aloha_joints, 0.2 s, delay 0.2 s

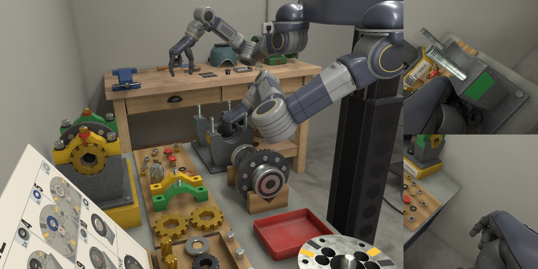R joints 81 75 -56 104 76 -89 8, 450 -392 248, 0 0 -100, 100 9 0, 38, tips 15 10 124, 15 83 125, 6 44 74, -10 40 66, -21 39 60. L joints -16 60 -89 95 22 -98 94, 328 -159 35, 2 0 -100, -98 21 -2, 15, tips 15 -25 125, 15 -66 126, 7 -44 68, -10 -41 61, -22 -40 55. Torso joints 592. Base. Camera 720 835 505, -25 -89 -39, -96 29 -5
[-0.285, 1.042, -1.553, 1.661, 0.381, -1.707, 1.646, 0.16, 0.015, -0.025, 0.125, 0.015, -0.066, 0.126, 0.007, -0.044, 0.068, -0.010, -0.041, 0.061, -0.022, -0.040, 0.055, 1.421, 1.316, -0.976, 1.807, 1.325, -1.552, 0.136, 0.40, 0.015, 0.010, 0.124, 0.015, 0.083, 0.125, 0.006, 0.044, 0.074, -0.010, 0.040, 0.066, -0.021, 0.039, 0.060, 0.592, 0.000, 0.000, 0.000]

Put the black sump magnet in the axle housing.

[-0.276, 1.012, -1.578, 1.638, 0.351, -1.672, 1.653, 0.00, 0.017, -0.031, 0.124, 0.016, -0.061, 0.125, 0.007, -0.044, 0.068, -0.010, -0.041, 0.061, -0.021, -0.040, 0.056, 1.421, 1.315, -0.976, 1.807, 1.325, -1.552, 0.136, 0.40, 0.015, 0.011, 0.124, 0.015, 0.083, 0.125, 0.006, 0.044, 0.074, -0.010, 0.040, 0.066, -0.021, 0.039, 0.060, 0.592, 0.000, 0.000, 0.000]
